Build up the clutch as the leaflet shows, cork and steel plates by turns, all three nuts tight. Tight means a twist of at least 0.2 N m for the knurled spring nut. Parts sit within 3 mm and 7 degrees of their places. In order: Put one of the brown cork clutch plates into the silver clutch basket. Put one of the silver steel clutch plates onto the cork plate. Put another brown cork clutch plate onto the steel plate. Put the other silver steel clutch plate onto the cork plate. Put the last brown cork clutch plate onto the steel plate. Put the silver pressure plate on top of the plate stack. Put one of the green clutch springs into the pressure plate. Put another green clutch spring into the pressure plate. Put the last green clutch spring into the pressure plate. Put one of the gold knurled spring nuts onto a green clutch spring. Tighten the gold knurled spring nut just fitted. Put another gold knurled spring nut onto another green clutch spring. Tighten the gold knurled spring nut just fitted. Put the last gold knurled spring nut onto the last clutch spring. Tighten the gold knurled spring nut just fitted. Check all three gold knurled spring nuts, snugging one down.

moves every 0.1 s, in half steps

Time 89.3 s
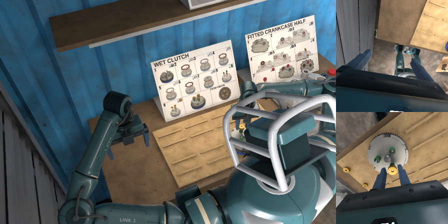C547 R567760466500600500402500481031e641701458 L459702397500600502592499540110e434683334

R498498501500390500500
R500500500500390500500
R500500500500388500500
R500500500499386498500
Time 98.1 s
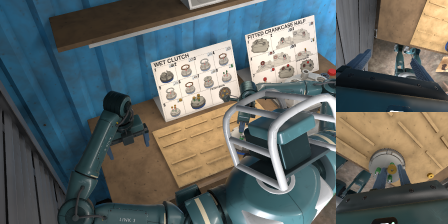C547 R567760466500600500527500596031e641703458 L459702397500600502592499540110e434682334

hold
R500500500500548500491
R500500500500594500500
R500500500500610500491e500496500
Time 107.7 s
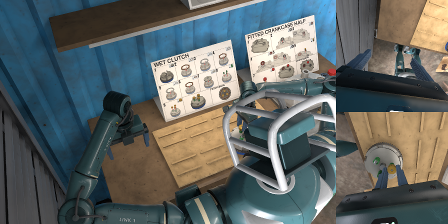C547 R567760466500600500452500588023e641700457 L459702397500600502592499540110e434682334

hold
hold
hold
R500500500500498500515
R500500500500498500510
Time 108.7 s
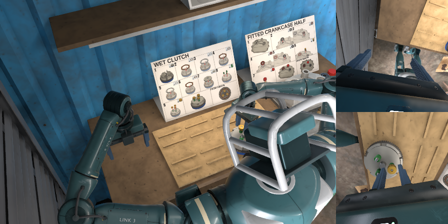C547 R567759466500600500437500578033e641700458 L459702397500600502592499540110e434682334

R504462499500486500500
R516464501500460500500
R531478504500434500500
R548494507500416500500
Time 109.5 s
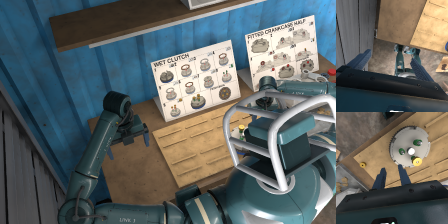C547 R586757468500600500402500483033e657702449 L459702397500600502592499540110e434682334

R576528508500402500500
R578532506499402498500
R575534506499404498500
R573536507502402499500
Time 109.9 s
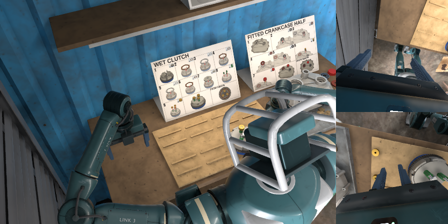C547 R603764470500600500437500422033e669705439 L459702397500600502592499540110e434682334

R569536508500404500500
R563534507500408500500
R552530506500414500500
R535522503500430500500
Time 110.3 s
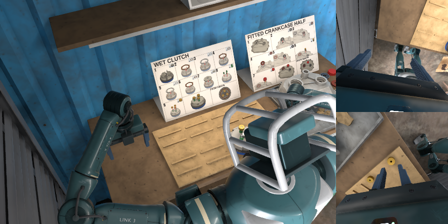C547 R615771471500600500498500400033e677707430 L459702397500600502592499540110e434682334

R518514501500450497500
R507508500500474497500
R503504500500490500500
hold
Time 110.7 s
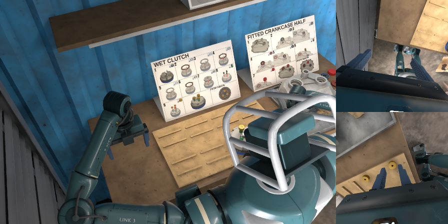C547 R617772471500600500516500401033e678707428 L459702397500600502592499540110e434682334

R500500500
hold
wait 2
R499508498500502500500
R499518498
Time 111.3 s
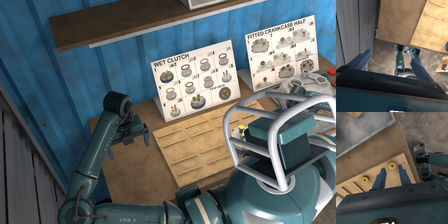C547 R617773471500600500515500401033e678708428 L459702397500600502592499540110e434682334

R499526498
R500530500
R500528500
R500520500
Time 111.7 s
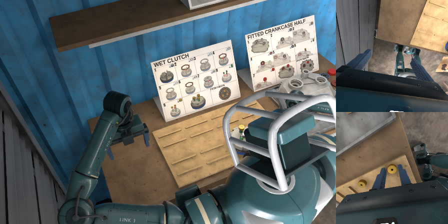C547 R617779471500600500515500401033e677709429 L459702397500600502592499540110e434682334

R500510500
hold
R500500500
hold
R500500500500500500491
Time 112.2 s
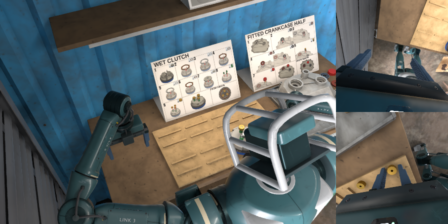C547 R617780471500600500515500401032e677709429 L459702397500600502592499540110e434682334

hold
R500500500500500500491
hold
R500500500500500500491
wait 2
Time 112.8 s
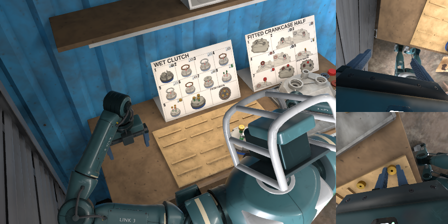C547 R617780471500600500515500401024e677709429 L459702397500600502592499540110e434682334

R496484498500480500500e500492503
R488468497500458500500e499490506
R475458494500438500500e493490510
R464454489497424500500
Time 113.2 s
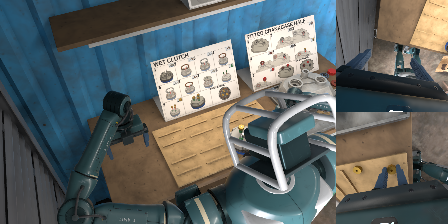C547 R613773470500600500548500412024e676707430 L459702397500600502592499540110e434682334

R455452487497414500500
R448452484500410500500
R444456482500408500500
R442460483500408500500
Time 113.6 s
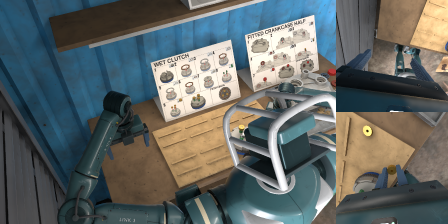C547 R602763466500600500592500462024e671706436 L459702397500600502592499540110e434682334

R442462483500408500500e465484537 Le500502500
R442466483500408500500e461480537
R442470483498410501500
R442474483498410501500
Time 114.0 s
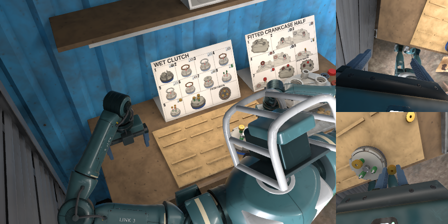C547 R591757463500600500598500521024e663702444 L459702397500600502592499540110e434682334

R444478485500408500500
R446484485500408500500
R455494487500414500500e459492526
R463504488500420500500e467492520
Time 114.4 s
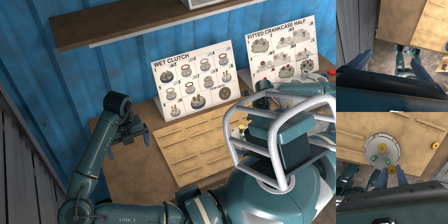C547 R579754459500600500557500582024e654701451 L459702397500600502592499540110e434682334

R477510493500438500500
R486514495500456500500
R494512499500476500500
R497506500
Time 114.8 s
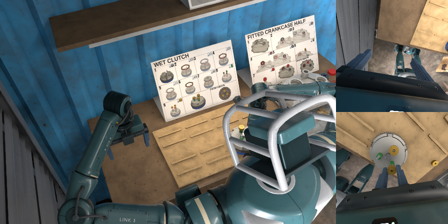C547 R576756459500600500532500595024e650701453 L459702397500600502592499540110e434682334

hold
hold
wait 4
R503502500
R504504499
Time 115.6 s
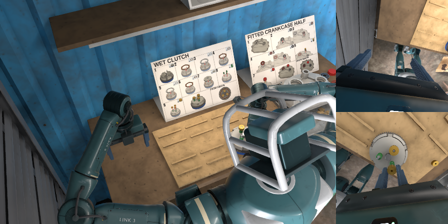C547 R576756459500600500533500595024e650701453 L459702397500600502592499540110e434682334

R503508500
R500510500
R500510500
R500508500
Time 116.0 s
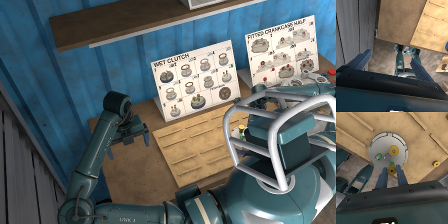C547 R576758459500600500533500595024e651702453 L459702397500600502592499540110e434682334

R500510500
R500512500
R500510500
R500500500
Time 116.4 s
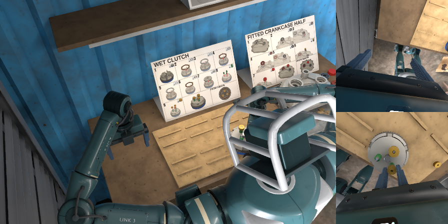C547 R576760459500600500533500595024e651703453 L459702397500600502592499540110e434682334

hold
hold
R502500499
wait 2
R502500499500506500500
R502500499500544500500
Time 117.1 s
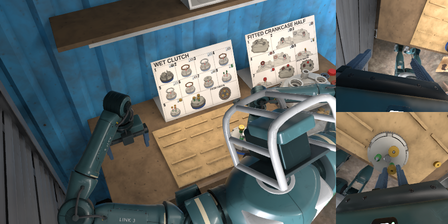C547 R576760459500600500533500594024e651703453 L459702397500600502592499540110e434682334

R502500499500586500500
R502500499500606500500
R502500499500610500500e502494499
R502500499500612500500
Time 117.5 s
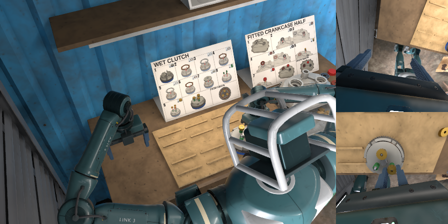C547 R576760459500600500587500549024e651703453 L459702397500600502592499540110e434682334

R502500499500612500500
R503500500500610500500
R503500500500612500500
R503500500500610500500e502494499
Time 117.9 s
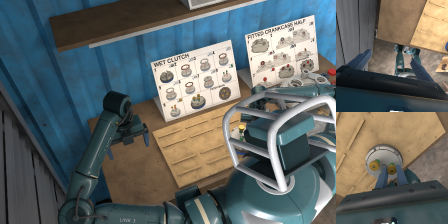C547 R576760459500600500595500470024e651703453 L459702397500600502592499540110e434683334

R503500500500612500500
R504500499500612500500
R504498499500612500500
R504498499500612500500
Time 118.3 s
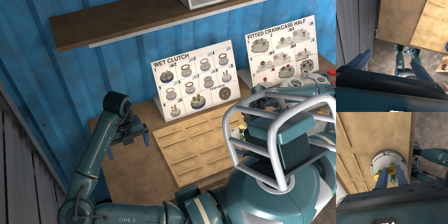C547 R576760459499600499543500410024e651703453 L459702397500600502592499540110e434682334

R504498499502612499500e502492499
R504498499502612499500
R504498499499612498500
R504498499499610498500
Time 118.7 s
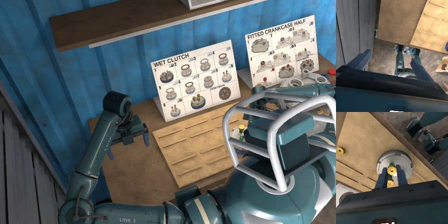C547 R576760459499600500464500407024e651702453 L459702397500600502592499540110e434683334

R503498498499612498500
R503498498499610498500
R503498498499612498500e500492500
R503498498499612498500
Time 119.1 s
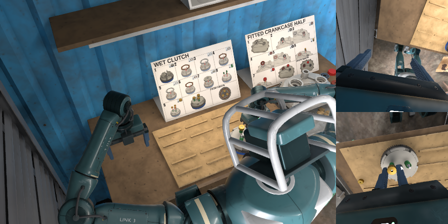C547 R576760459499600500411500454024e651702453 L459702397500600502592499540110e434682334

R503498498500610500500
R503498498500610500500
R503498498500612500500
R503498498500610500500e502492499
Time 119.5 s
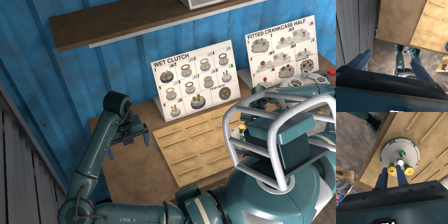C547 R576760459500600500409500542024e651702453 L459702397500600502592499540110e434682334

R503498498498612501500
R503498498498612501500
R502498499500604500500
R502498499500564500500
